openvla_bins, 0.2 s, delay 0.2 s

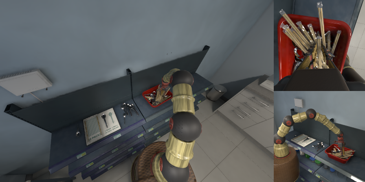R 315 37 1115, 10 56 82, 67 57 -48, 20. Base. Camera 957, 0 -66 -75

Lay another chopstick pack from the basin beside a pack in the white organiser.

128 128 127 128 128 128 38 128 128 128
